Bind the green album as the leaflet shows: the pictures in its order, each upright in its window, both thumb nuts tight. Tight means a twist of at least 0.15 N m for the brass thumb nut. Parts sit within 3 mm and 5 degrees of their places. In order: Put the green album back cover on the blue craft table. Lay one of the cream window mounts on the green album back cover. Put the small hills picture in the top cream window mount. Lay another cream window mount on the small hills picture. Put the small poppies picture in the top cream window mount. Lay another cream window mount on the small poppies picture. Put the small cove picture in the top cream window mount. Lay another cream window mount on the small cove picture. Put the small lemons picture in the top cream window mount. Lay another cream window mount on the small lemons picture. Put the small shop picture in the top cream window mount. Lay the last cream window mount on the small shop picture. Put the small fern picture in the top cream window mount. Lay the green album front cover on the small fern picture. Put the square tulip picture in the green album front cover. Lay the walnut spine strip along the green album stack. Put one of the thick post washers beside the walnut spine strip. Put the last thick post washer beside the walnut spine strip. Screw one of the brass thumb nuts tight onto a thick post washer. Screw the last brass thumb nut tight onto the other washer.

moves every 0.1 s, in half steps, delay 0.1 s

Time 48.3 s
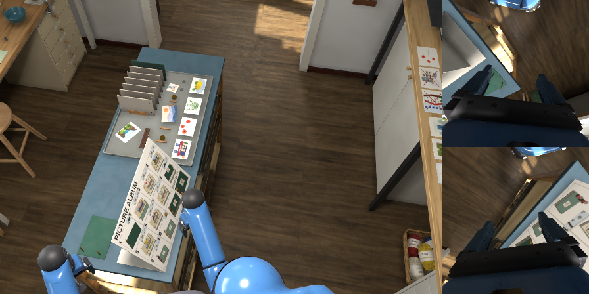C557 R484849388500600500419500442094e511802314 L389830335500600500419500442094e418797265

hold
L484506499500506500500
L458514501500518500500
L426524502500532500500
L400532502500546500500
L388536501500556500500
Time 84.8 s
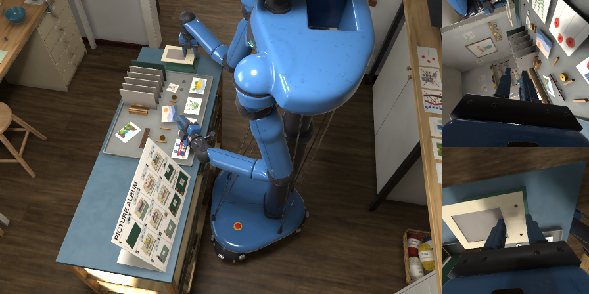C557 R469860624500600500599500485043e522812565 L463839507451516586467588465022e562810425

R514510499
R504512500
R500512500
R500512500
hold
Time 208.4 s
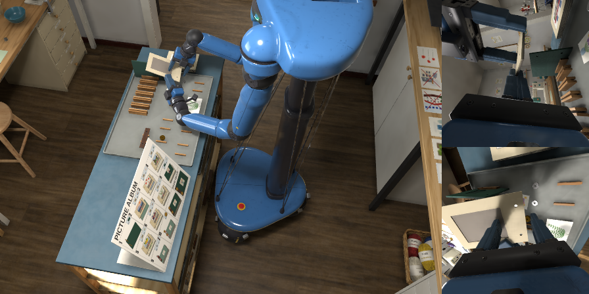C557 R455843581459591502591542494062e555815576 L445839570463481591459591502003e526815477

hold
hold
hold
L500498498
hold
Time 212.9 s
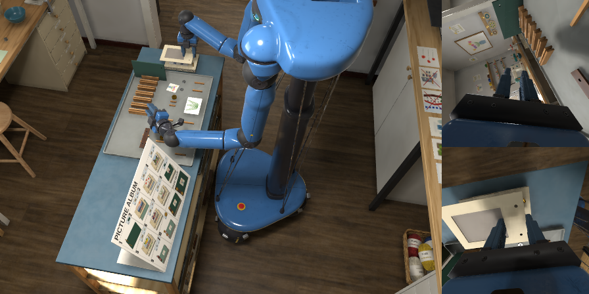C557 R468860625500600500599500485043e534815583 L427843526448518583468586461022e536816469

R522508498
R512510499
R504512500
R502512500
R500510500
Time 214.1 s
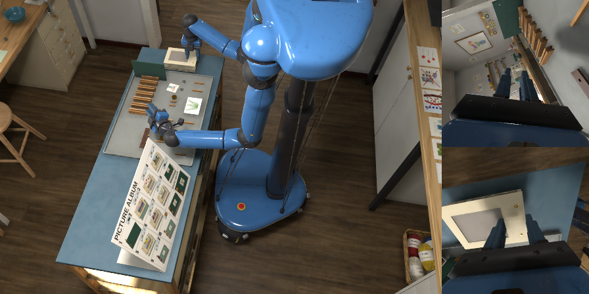C557 R472864624500600500599500485043e538815581 L427843526448518583468586461022e536816469

R502518498
R502530500500500500513
R500522500
hold
hold
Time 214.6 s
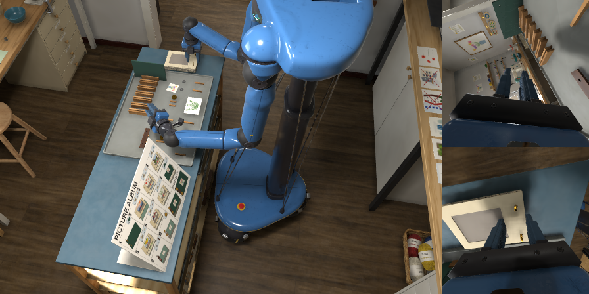C557 R472869624500600500599500485043e538815581 L427843526448518583468586461022e536816469

hold
hold
hold
hold
R500472500
R500444500500500500530
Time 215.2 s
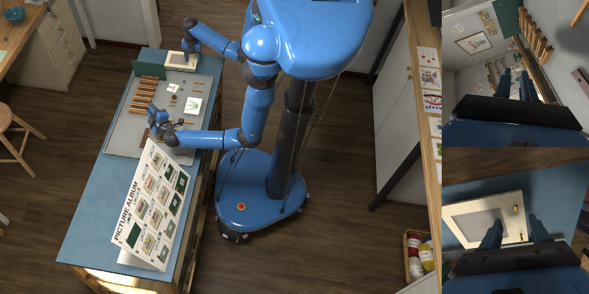C557 R472867624500600500599500485056e538815581 L427843526448518583468586461022e536816469

R500438496500504500500
R501446488500512500500
R501466468500530500500
R502484448500548500500
R501496438500560500500
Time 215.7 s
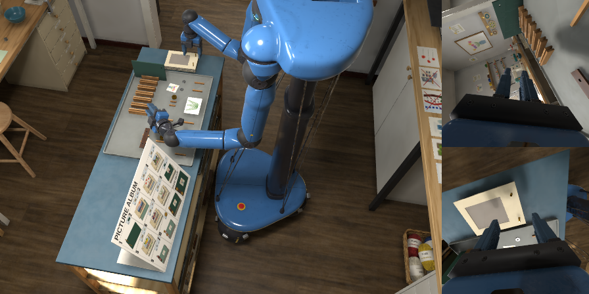C557 R472855619500600500595500469076e538815580 L427843526448518583468586461022e536816469

R501502434498566500500
R501504438498566500500
R501506442498566500500
R500506446500568500500
R502504450500568500500
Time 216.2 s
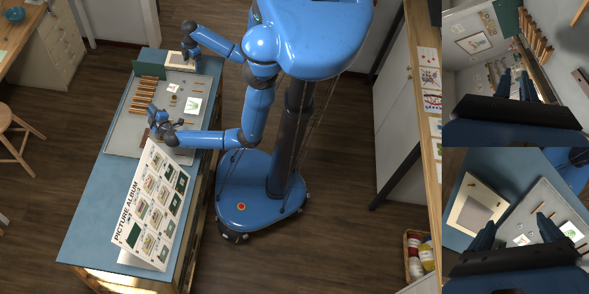C557 R472856602500600500559500419086e545816576 L427843526448518583468586461022e536816469

R502504452498566500500
R500504452498566500500
R500504454498566500500
R500502454498566500500
R500502454500568500500
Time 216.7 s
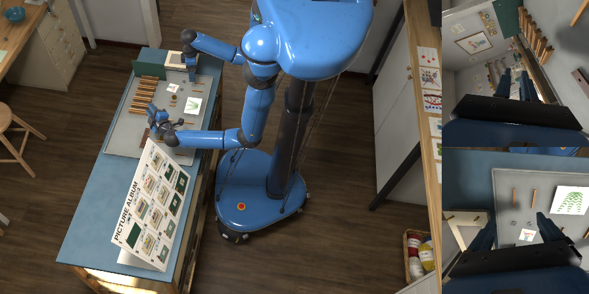C557 R472857589500600500500500400086e549816576 L427843526448518583468586461022e536816469

R502504454500568500500
R502504454498566500500
R502504454498566500500
R500504454500566500500
R500504452500566500500
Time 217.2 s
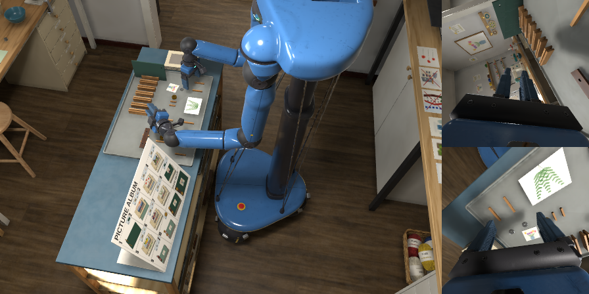C557 R472858576500600500440500420086e551816576 L427843526448518583468586461022e536816469

R500504448498568502500
R502504446498568502500
R501504444500566500500
R501504440500566500500
R501508436498566500500
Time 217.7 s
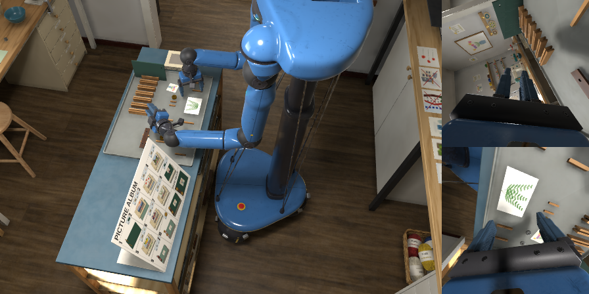C557 R473859559500600501403500478086e549816577 L427843526448518583468586461022e536816469

R501514436498564500500
R500524450498548500500
R501530466498532500500
R503520484498516500500
hold
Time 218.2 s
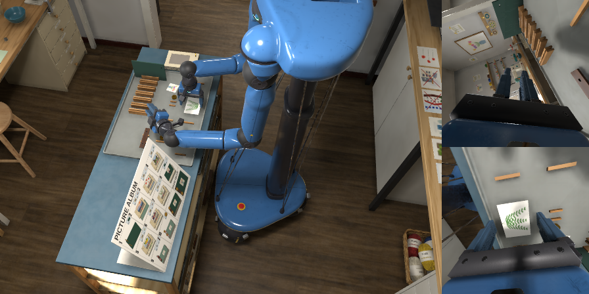C557 R473865548500600500401500516086e546816577 L427843526448518583468586461022e536816469

R500500502
R500500500500500500500
R500500500
hold
hold
hold
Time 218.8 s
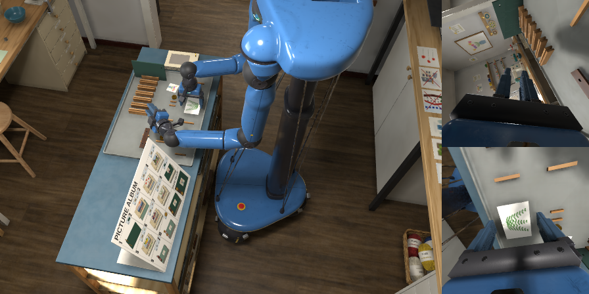C557 R473865548500600500401500517086e547816577 L427843526448518583468586461022e536816469

R500512502
R502524502
R502526502
R502522502
R500518500
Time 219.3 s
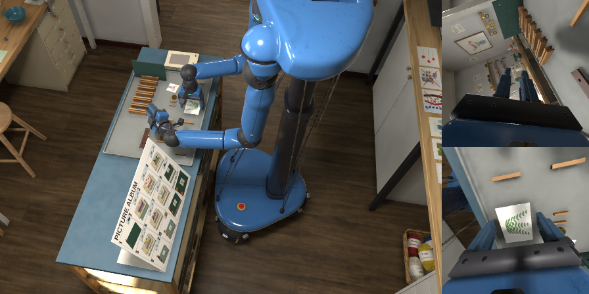C557 R473870548500600500401500517086e547816577 L427843526448518583468586461022e536816469

R500516500
R500510500
hold
hold
R500498500500500500483
hold
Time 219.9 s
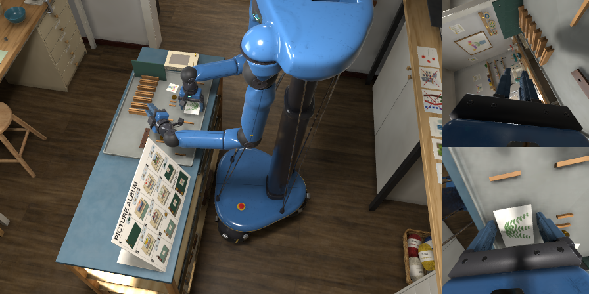C557 R473873548500600500401500517086e547816577 L427843526448518583468586461022e536816469

hold
hold
hold
hold
R498480506500496500500
R495460516500490500500
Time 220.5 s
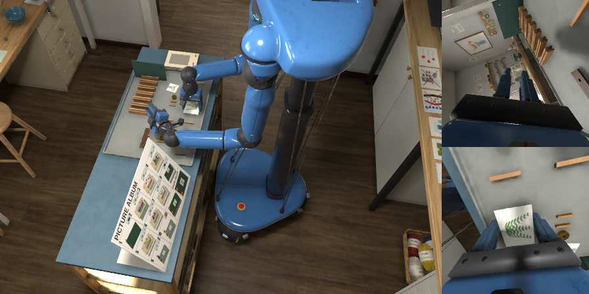C557 R473872548500600500401500516071e547816577 L427843526448518583468586461022e536816469

R487466539500476498500
R481482562502462498500
R477494582504450498500
R474500596506442498500
R476494604508440497500
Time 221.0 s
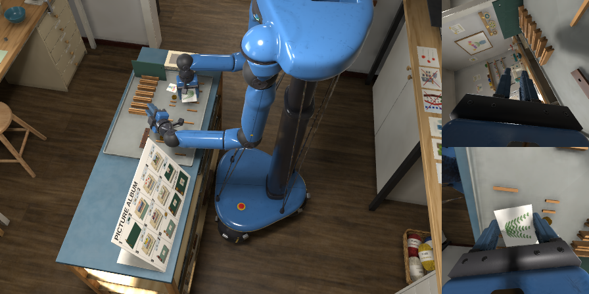C557 R468866564501600502401502483071e546816577 L427843526448518583468586461022e536816469

R481482606510438497500 L500500506498500500500
R483472606510438499500 L502498528488500499500
R483468606510440499500 L503496556478500496500
R482472600506446500500 L503492580469498494500
R482478594500448500500 L504490592463496495500
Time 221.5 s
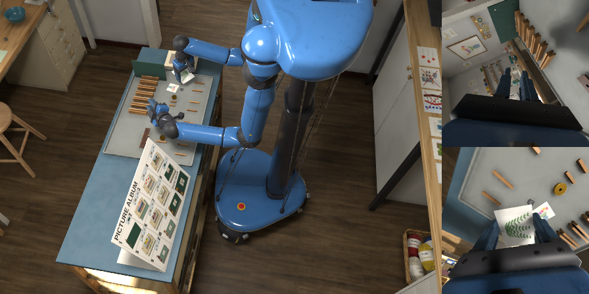C557 R463860595499600509430506429071e541816577 L427842537448532579470580448022e535816470

R485486590496450498500 L504490592459496495500
R487494587496452498500 L503492586457498493500
R487502583494452497500 L503494586453496492500
R487512585494450497500 L504494594445494490500
R488524577494454497500 L504490602439494491500
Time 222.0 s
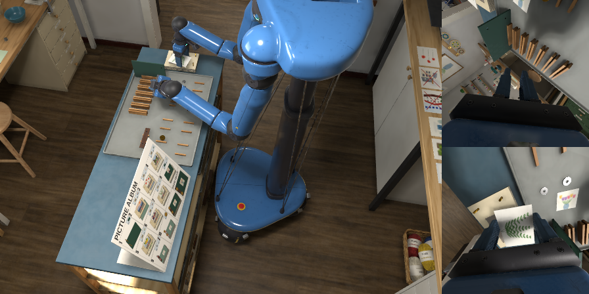C557 R459859617499600503466502406071e533815581 L429840560449562560476556421022e525815477

R494534553498470496500 L503488608437494491500
R498534526500486498500 L505486608441496491500
R501520508 L504484598451496492500
L503488586461496495500
L499500564474498496500
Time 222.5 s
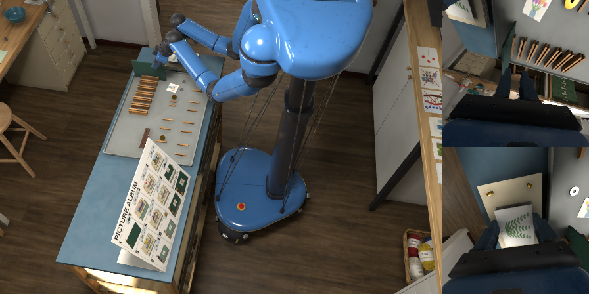C557 R458866627500600500485500401071e527813587 L429837591452587515483507402022e503794517

L491516541484500497500
L492518519492500499500
L494508504
hold
hold
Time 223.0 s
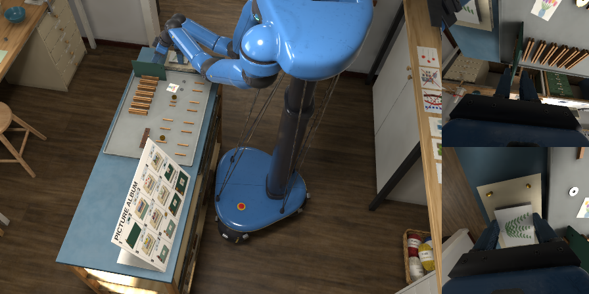C557 R458866626500600500484500401071e527813587 L428840597453588507484499401022e500784526

hold
L502500500
hold
hold
hold
R500506500500498500500
